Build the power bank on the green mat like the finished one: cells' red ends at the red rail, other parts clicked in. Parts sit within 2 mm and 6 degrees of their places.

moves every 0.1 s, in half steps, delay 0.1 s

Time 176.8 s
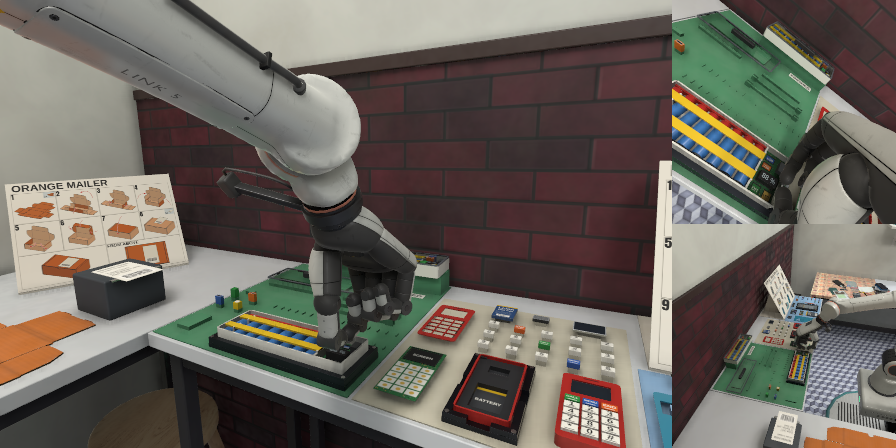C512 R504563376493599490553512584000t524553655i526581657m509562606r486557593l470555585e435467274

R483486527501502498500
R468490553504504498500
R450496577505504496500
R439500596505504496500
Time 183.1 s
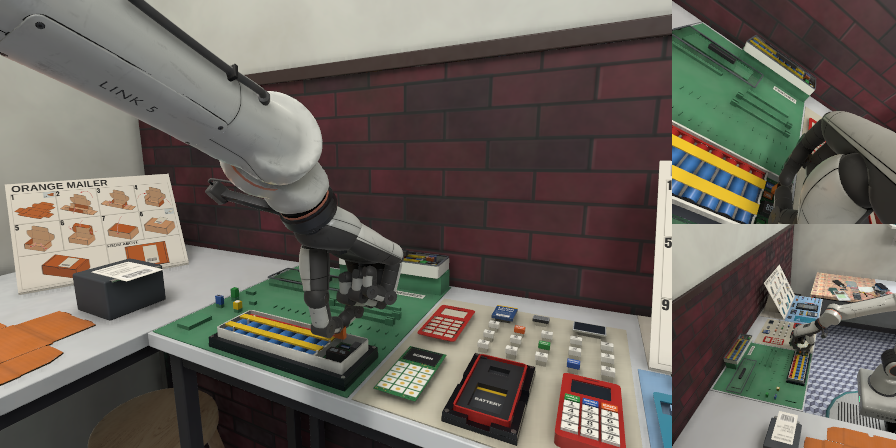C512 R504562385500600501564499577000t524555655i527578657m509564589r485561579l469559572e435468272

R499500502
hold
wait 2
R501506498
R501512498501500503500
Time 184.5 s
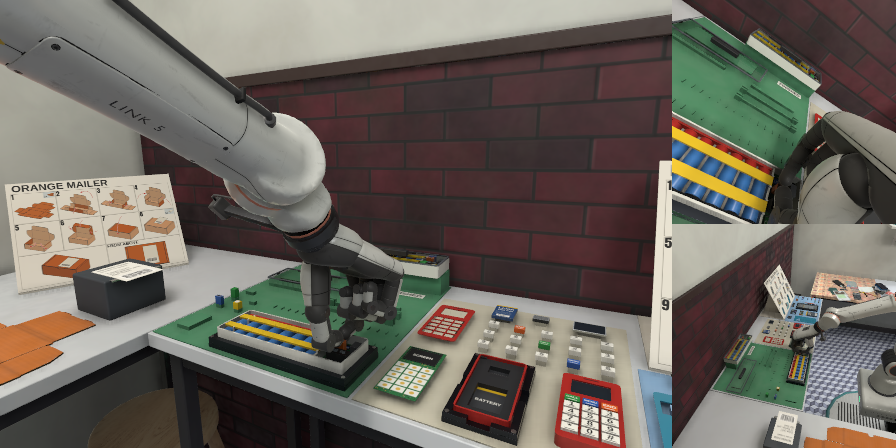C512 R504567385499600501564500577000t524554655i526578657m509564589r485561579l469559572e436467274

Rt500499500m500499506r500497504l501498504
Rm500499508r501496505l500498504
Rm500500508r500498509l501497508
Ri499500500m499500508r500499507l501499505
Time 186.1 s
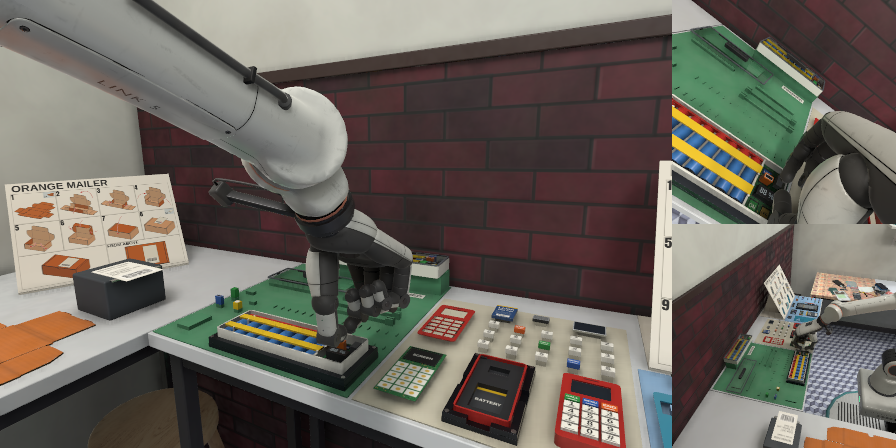C512 R505562380498600499554501584002t524550655i526584657m509562605r486557594l470555584e433468271

R490498505
R482500510
R485508509
R492516505
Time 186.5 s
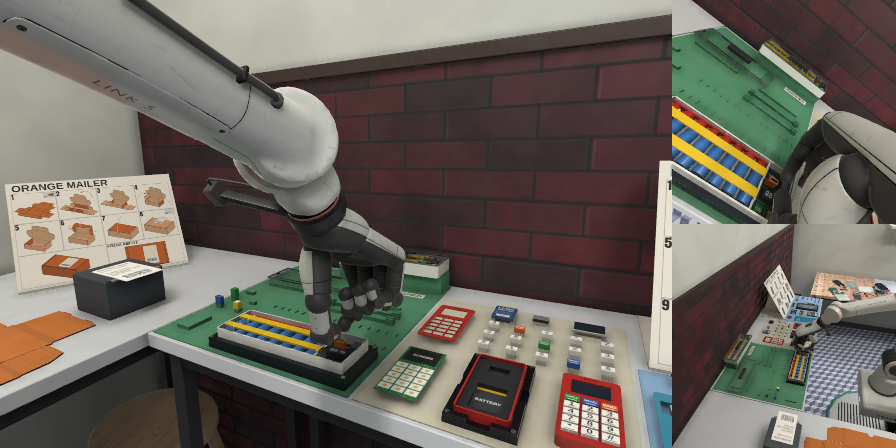C512 R502563382499600499554501584002t524550655i526584657m509562605r486557594l470555584e433468271

R497518501
R498518499
R499518497
R499522494
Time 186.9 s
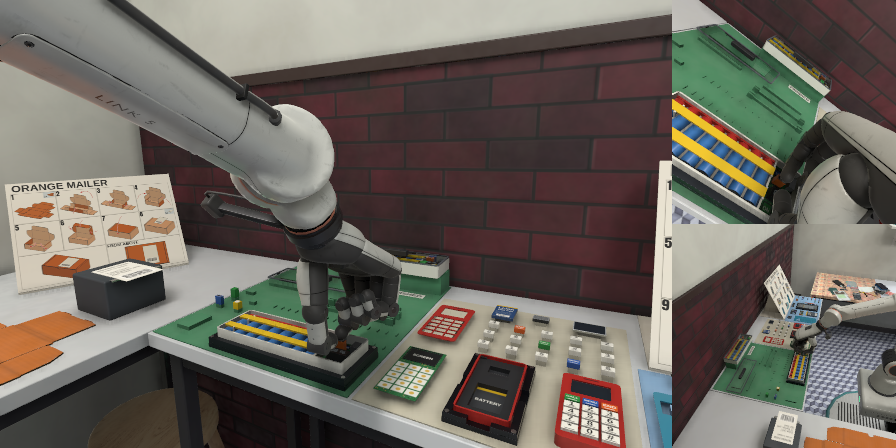C512 R502567382499600499554501584001t524550655i526583656m509562605r486557594l470555584e434468272

R499528494
R498534492497500501500i499502502
R495538490
R494542487i498503505
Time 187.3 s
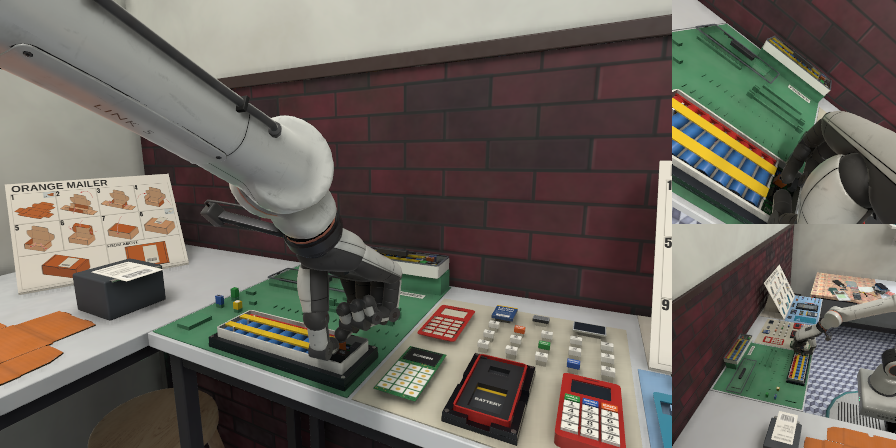C512 R502568382500600501554499584001t524550655i527581652m509562605r486557594l470555584e434467272

Ri498504506
R496536488i498504508
R496518491t501500501i498505509
R497496493
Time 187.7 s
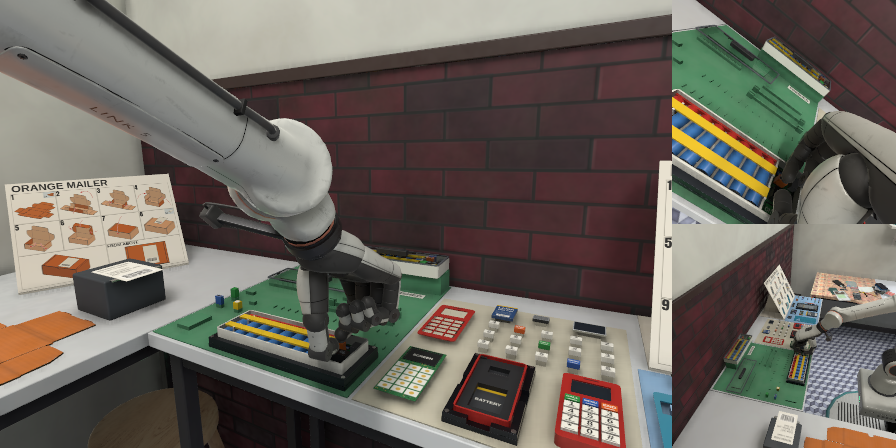C512 R502568382500600501554499584001t524550655i526582654m509562605r486557594l470555584e434468272

R498486496i497506508
R501480498i498505505
R509480496
R513484494i500499498
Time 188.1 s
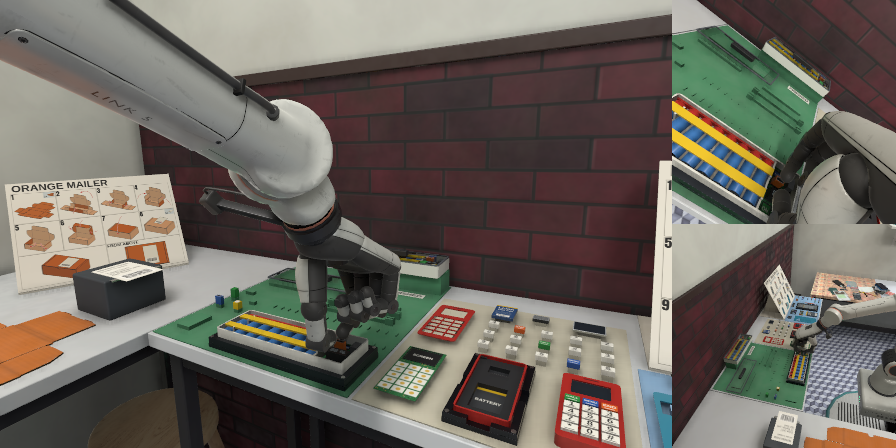C512 R502564382499600499554501584004t525550655i524587662m509562605r486557594l470555584e433468271

R512490491i501497495
R512492491i501497496
R509494494
Ri500499499
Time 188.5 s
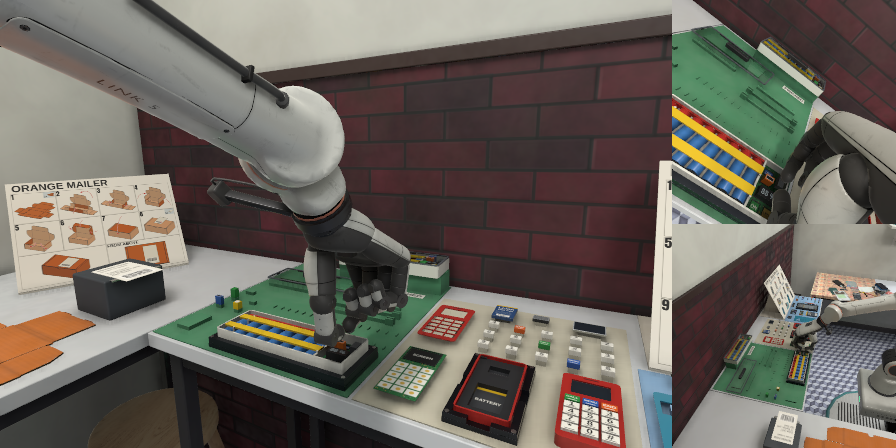C512 R505562380498600499554502584002t525550655i525584657m509562605r486557594l470555584e433468271

hold
hold
R489494510
R474490526501500498500
R452494551503502499500t500503499i501497499m500500499r500500499l500500499
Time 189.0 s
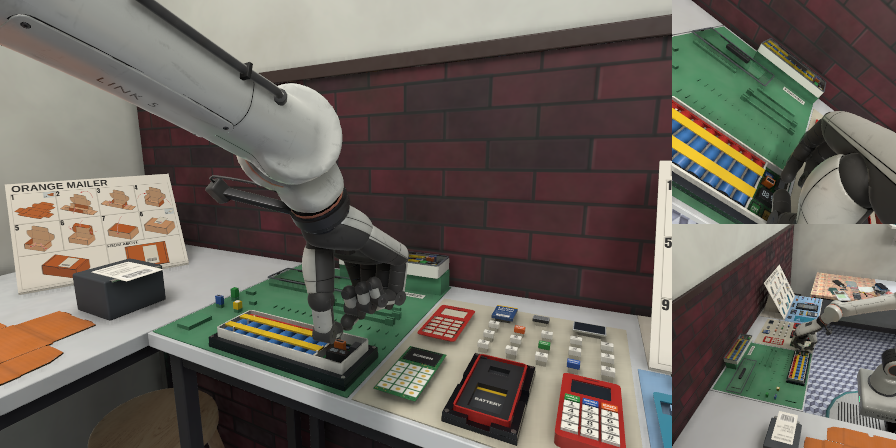C512 R502561383499600499554501584002t525550655i525584657m509562605r486557594l470555584e434468271

R431498570503502499500t500500499i500499500m500499500r500501500l500500501
R413500588504504498500t500503499i500497499m500500499r500500499l500500499
R405500597505504496500t500499500i499500500m500500501r500500501l500500501
R400500601506504499500
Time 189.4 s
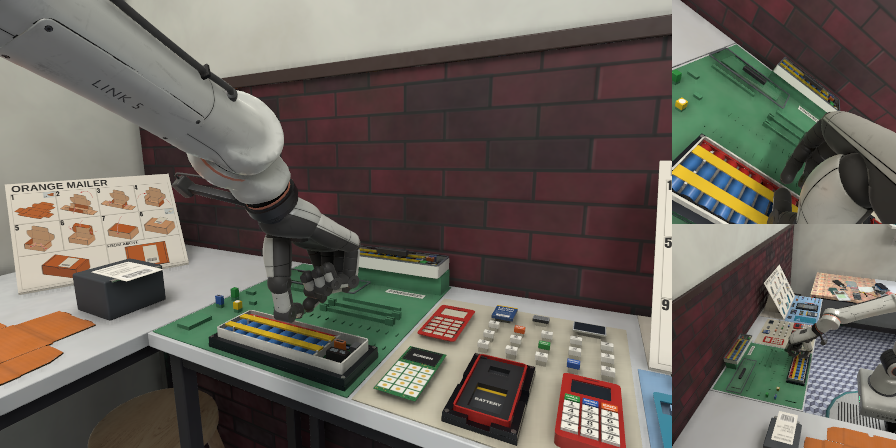C512 R485561401501600501557499582000t525552654i526582656m509562604r486557593l470555584e438467277

R402500599506504499500
R404500598506504499500
R404500598507504500500l501500500
R411500591507502500500
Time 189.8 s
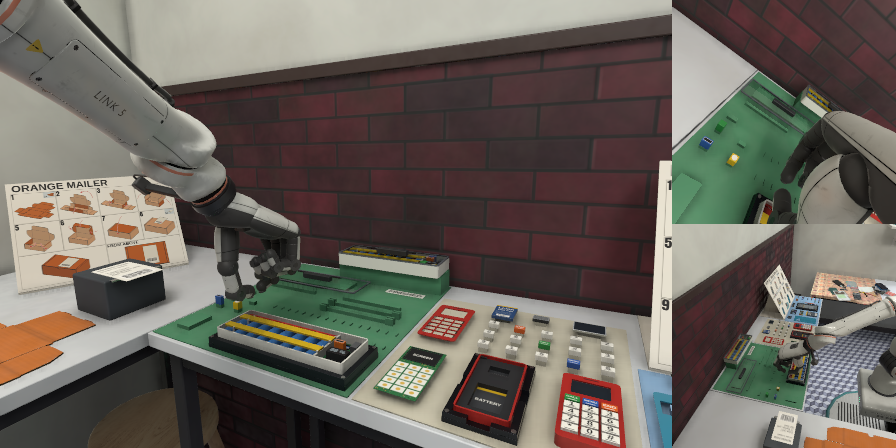C512 R464561423503600503560495580000t525551654i526582656m509562605r486557594l470555585e440468293

R422502577506502499500
R446510554
R467518534
R487514513503500502500
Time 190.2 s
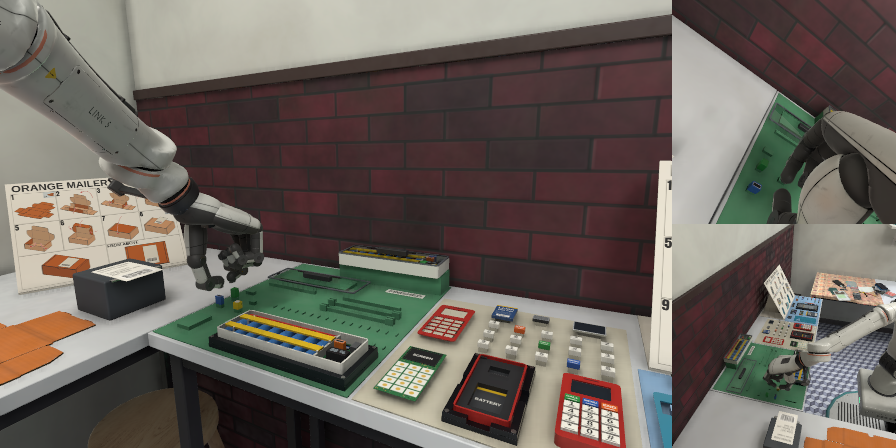C512 R451563437504600505561493579000t525551654i526582656m509562605r486557594l470555585e438471306

hold
hold
hold
hold
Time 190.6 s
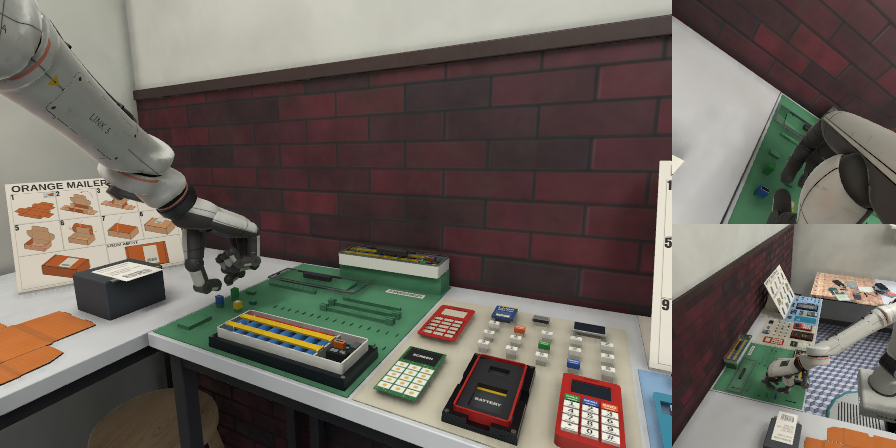C512 R450564437504600506561493579000t525551654i526582656m509562605r486557594l470555585e438471306

hold
R502496497
hold
R502498497
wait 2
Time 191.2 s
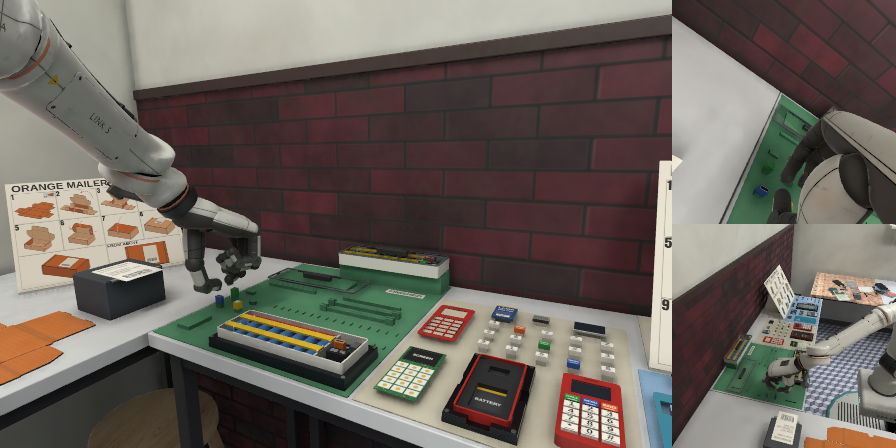C512 R451564437504600506561493579000t525551654i526582656m509562605r486557594l470555585e438471305

R491510506
R483520513
R484526511
R493522503
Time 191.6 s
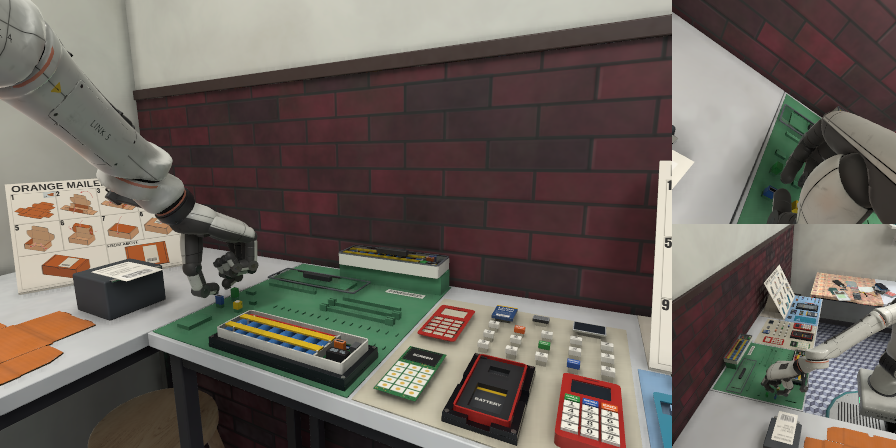C512 R448567439504600506561493579000t525551654i526582656m509562605r486557594l470555585e437472308

R498512499
hold
hold
Rt499503500i500498500
Rt500505500i501495500
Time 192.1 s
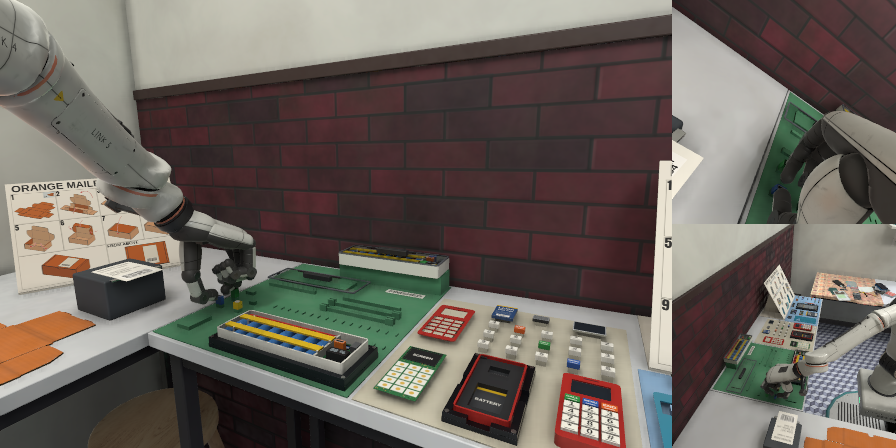C512 R448570439504600506561493579000t525551654i526582657m509562605r486557594l470555585e437472310

hold
Rt500504500i500495500
Rt500499500i499500500r500500499
Rt500501498i500498498m500500499r500500498l500500499
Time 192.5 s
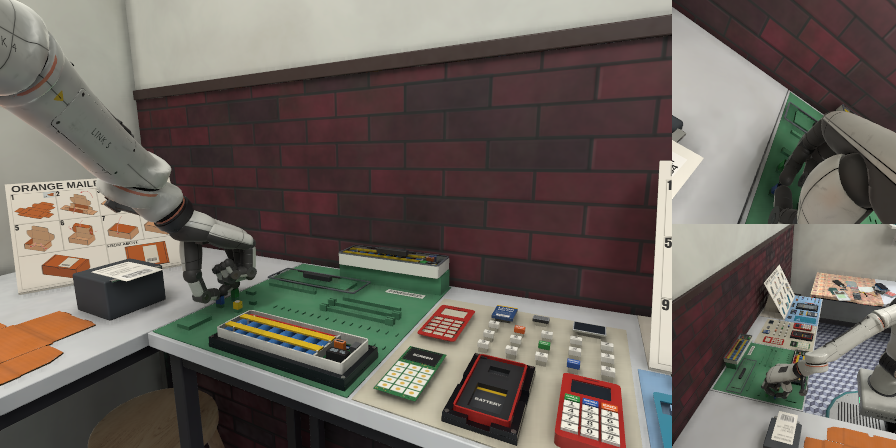C512 R448570439504600506561493579000t524555655i526579657m509562605r486557594l470555585e437472309

Rt501503498i501496497m500500496r500500496l500500496
Rt501506497i501493497m500499495r500500496l501500496
Rt501506498i501494498m500500495r500500496l501501496
Rm500500495r500500496l501501496
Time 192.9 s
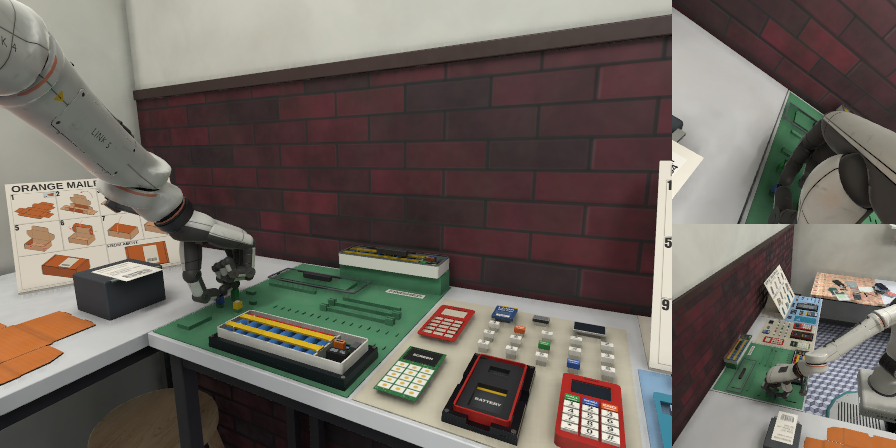C512 R448570439504600506561493579000t524554654i526578657m509561600r486557589l470556581e437472310

Rm500500496r500500496
Rm500500496r500501496l500501497
Rm500500496r500501496l500501497
R501496498m500500496r500501496l500501497
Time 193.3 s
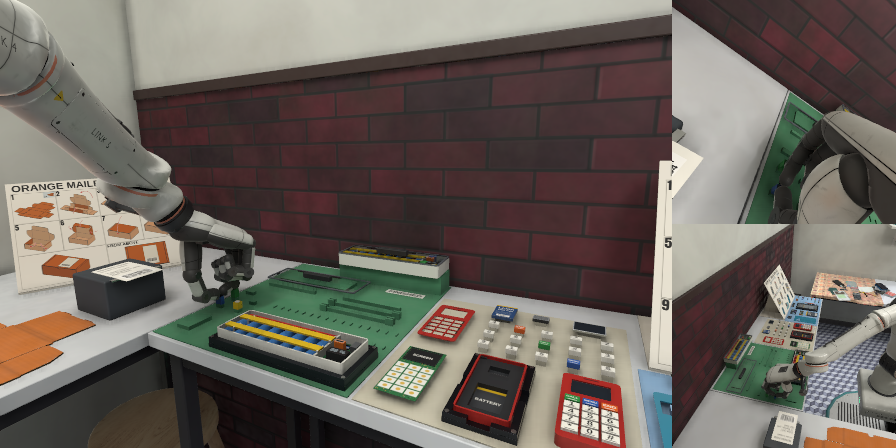C512 R448570439504600506561493579000t524554655i526578657m510562594r486558584l470557576e437472309

R502486497m500500496r499501496l500501497
R506470494
R520456482m500502498r499502498l500501498
R538454465
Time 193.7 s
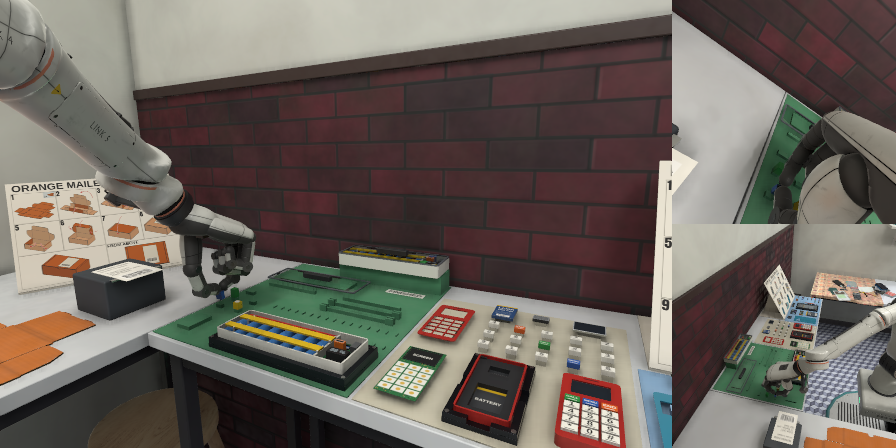C512 R450564438504600506561493579000t524554655i526578657m510562590r486559580l469559573e437471306

R562470444497500501500
R583486426496500502500m500501499r500502499l500501500
R593496417
R597498414499502502500
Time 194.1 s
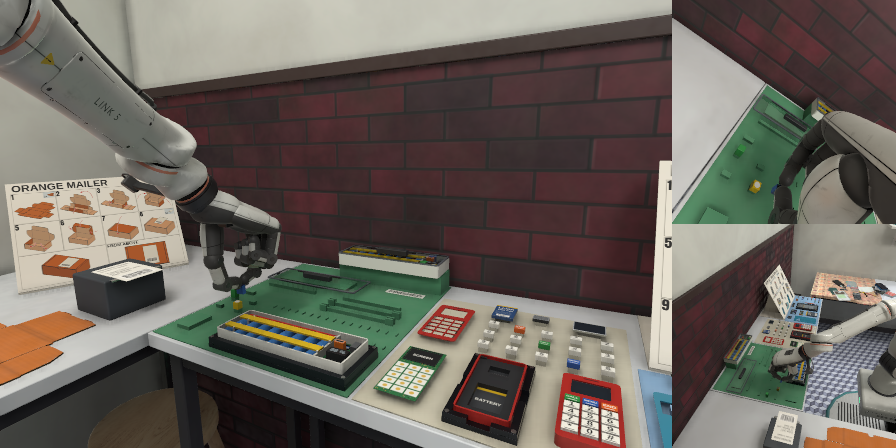C512 R466560423503600505560494580000t524554655i526578657m510564589r486561579l468560572e440468292

R601500412497504501500
R601498412
R598498413496502500500
R598498413494502501500
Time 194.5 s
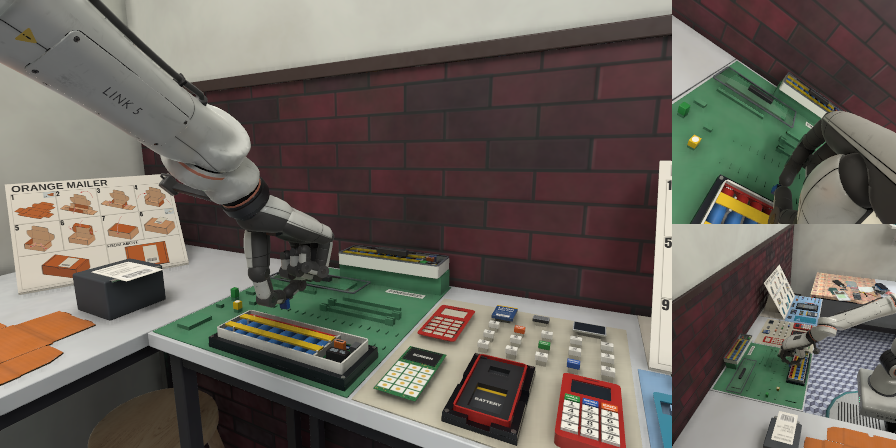C512 R485561407502600504562495579000t524554655i526578657m510564589r486561579l468560572e440467282

R590500422
R577500432
R553506453498502499500
R533510469
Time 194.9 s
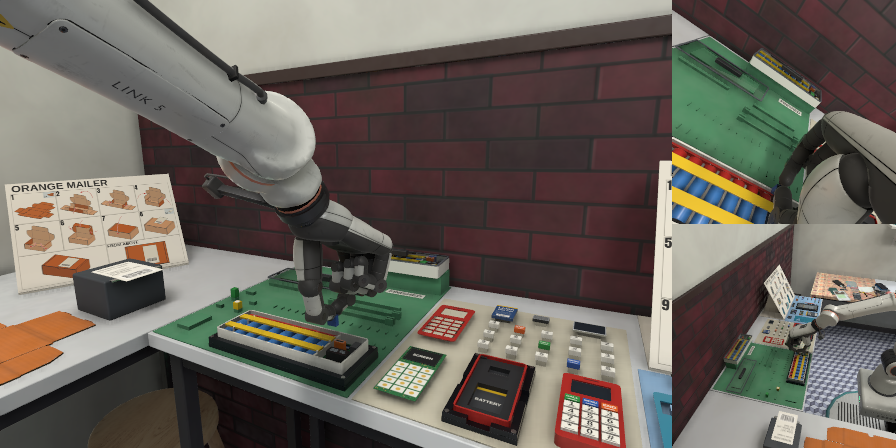C512 R504561390500600503562497578000t524554655i526578657m510564589r486561579l468560572e436467275

R516508486
hold
hold
R500500500498500499500
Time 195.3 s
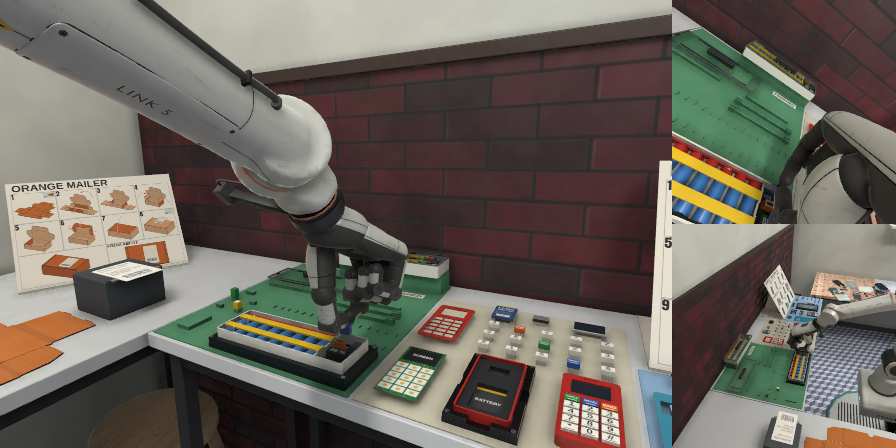C512 R506562388501600503562498578000t524554655i526578657m510564589r486561579l468560572e436467275

hold
hold
R500504500
R498510499499498502500
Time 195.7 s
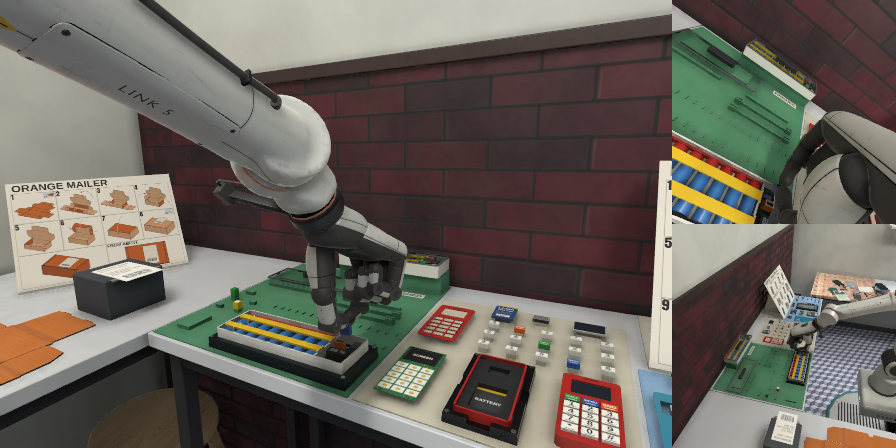C512 R506563388501600502562498578000t524554655i526578657m510564589r486561579l468560572e436467275

R498516499
R500518500
R501516498
R499510497t501505498i501496498
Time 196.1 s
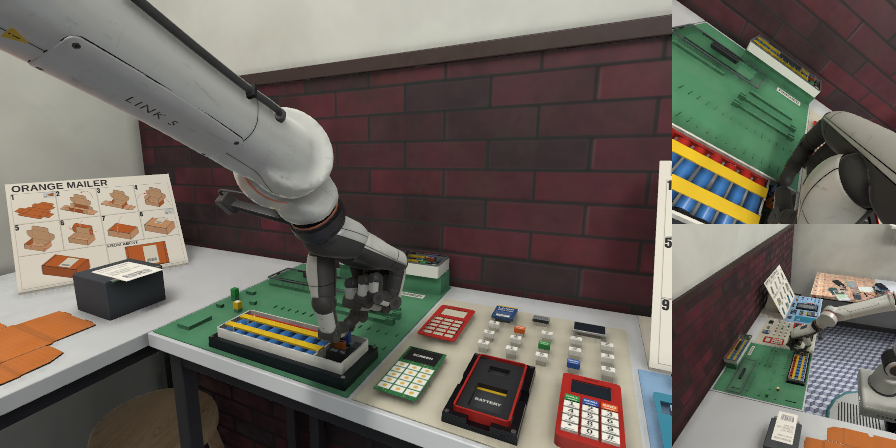C512 R506566388500600501562499579000t524554655i526578657m510564589r486561579l468560572e437467277

Rt500502499i500499499
Rt500499500i500501500
Rt500498500
Ri500502500
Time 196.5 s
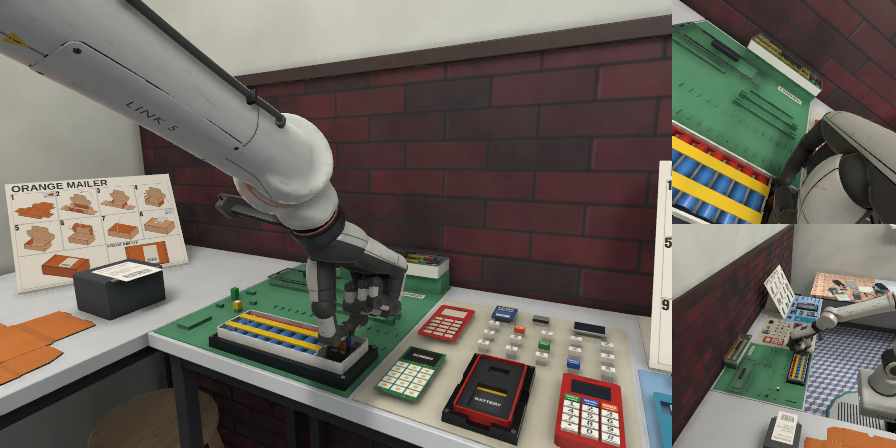C512 R506567388500600501562499579000t524554655i526578657m510564589r486561579l468560572e437467277

Rt500498500
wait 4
R500500500
hold
hold
hold
R501486494500496500500t500496501i499503500
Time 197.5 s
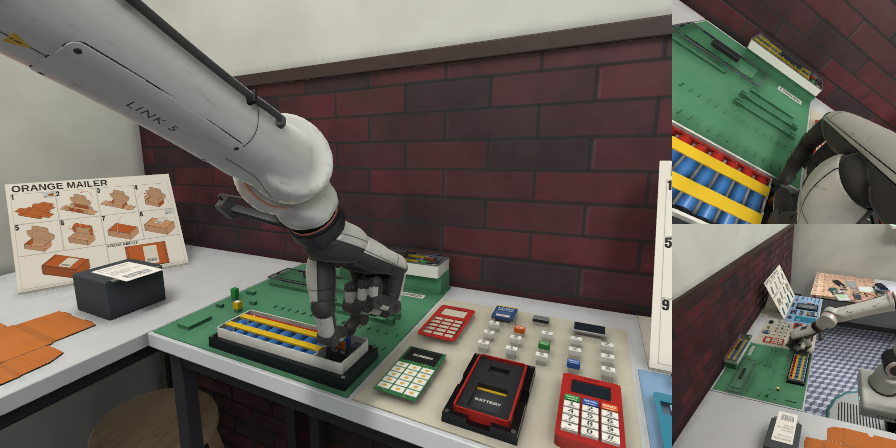C512 R506567388500600501562499579000t524552654i526580657m510564589r486561579l468560572e437467277

R503472488497494501500t500495501
R506472478496490502500t500498500i499503500m500498505r500499502l500499502
R508486472496486502500i500501500m499499508r500497509l501497506
R505494480498490503500t500502500m499499508r500498506l502495506
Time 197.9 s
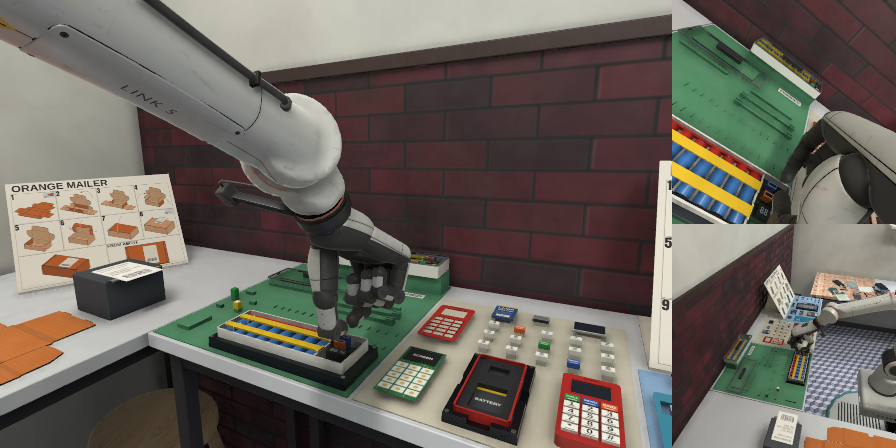C512 R507563384500600499555501583003t524549655i525584657m509563594r486559583l468558575e436467274

Rt500501500r500496506l501499505
R501498498m500500503r500498505l500500504
Rm500500503r500498504l501500505
R498500499m500500503r500500503l501499504
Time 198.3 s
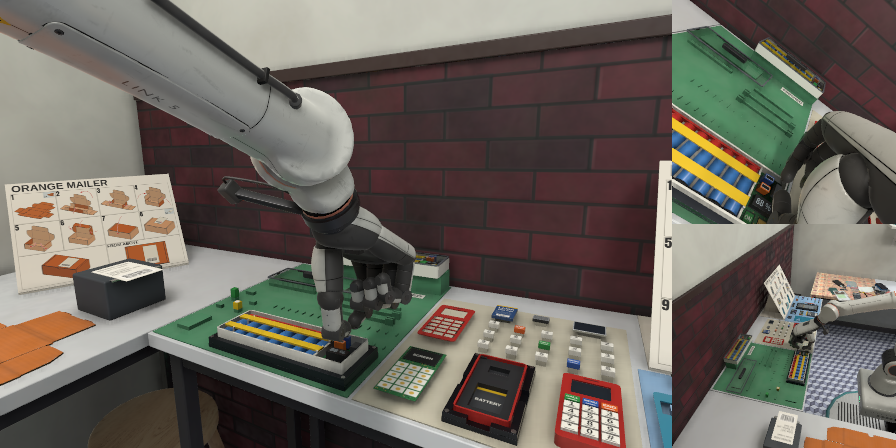C512 R507562383498600499554502584002t524550655i525584657m509562599r486556590l469556581e435467274

R491500504m500500503r500501502
R483500508501500498500m500500503r500501502
R486506508m500500503
R493516503m500500503r500501501
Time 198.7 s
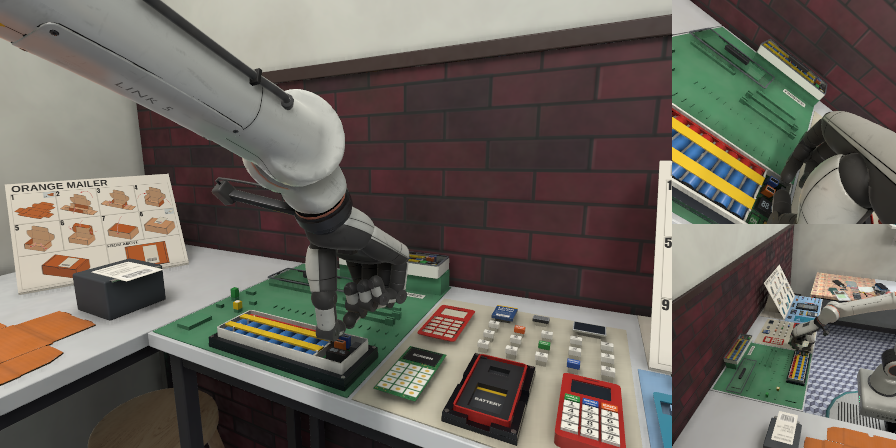C512 R504563385499600499554501584002t524550655i525584657m509562603r486556593l470555584e435467274

R498520499
R499518497m500500502
R499518497
R499522497
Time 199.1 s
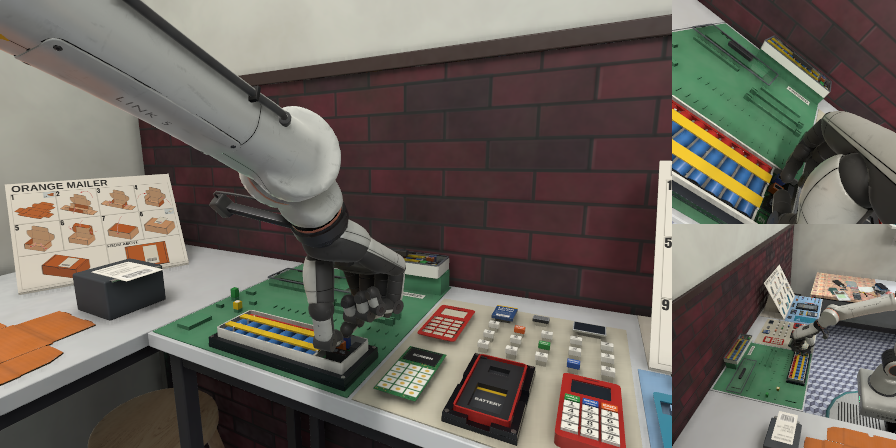C512 R504567385499600499554501584001t524550655i526583656m509562605r486557594l470555584e436467275

R499528494
R496536491497500501500i499502502
R495540490
R494542487i498503505
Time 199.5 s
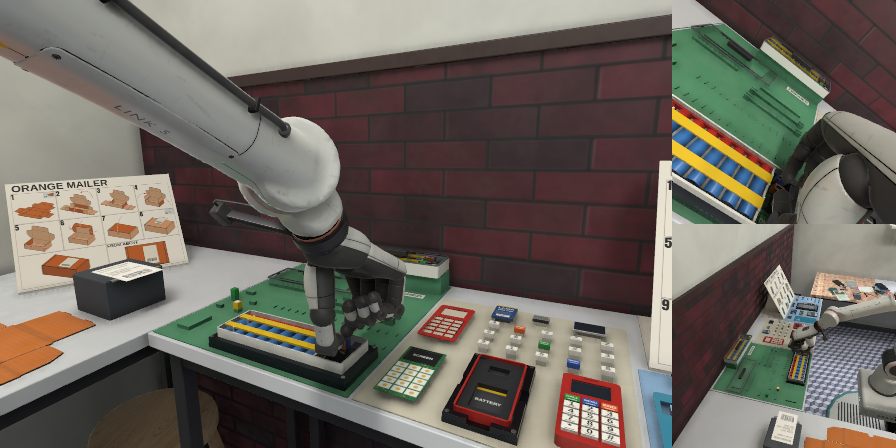C512 R504568385501600501554499584001t524550654i526582652m509562606r486557594l470555584e436467275

R496542488i498504507
R495538490i498504508
R495518492i498505509
R496498495
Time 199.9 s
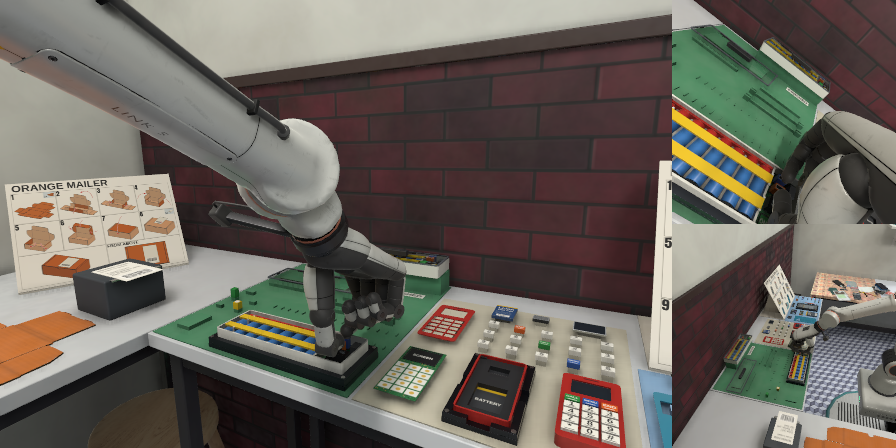C512 R504567385500600501554499584001t524550655i526582654m509562606r486557594l470555584e436467275

R498488496i498506508
R501482498
R508482495
R512484491i500500498
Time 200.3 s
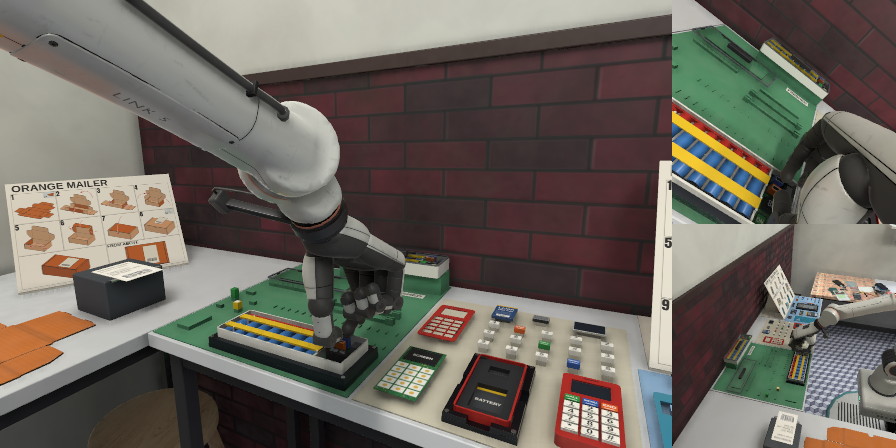C512 R504564384499600499554501584004t524550655i524587662m509562606r486557594l470555584e435468274

R513488490i501497495
R512490491
R508494495
Ri500499499
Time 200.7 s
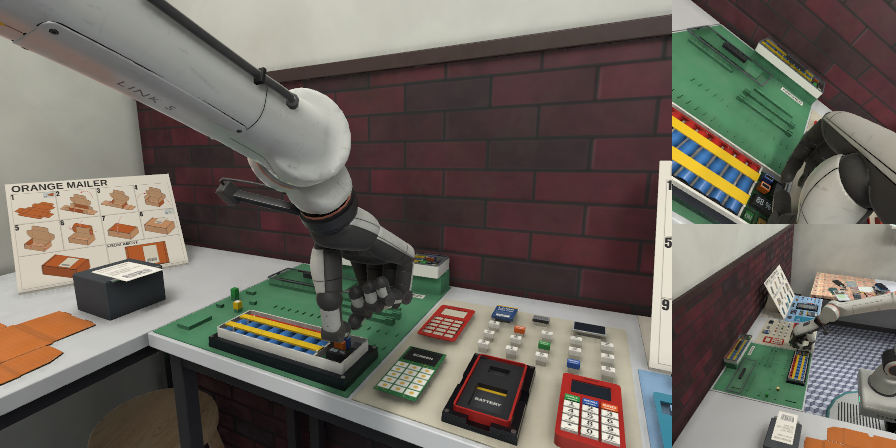C512 R507562383499600499554501584002t524549655i525584657m509562606r486557594l470555584e435467274

hold
hold
R491494511500490500500t500499500i500501500
R477490526500478500500
R458494549500460500500
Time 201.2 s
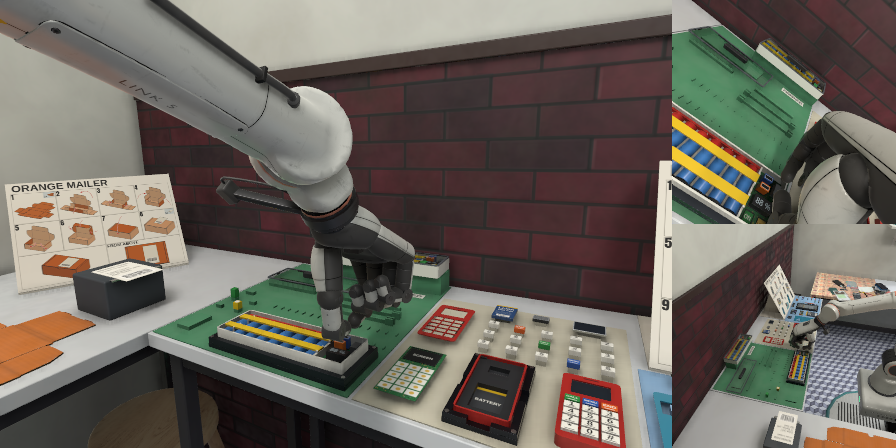C512 R506562384499600499552502586002t524549655i525584657m509562606r486557594l470555584e435467274

R438500570499444502500
R424500585499432502500
R417500592499426502500
R417500592501426503500
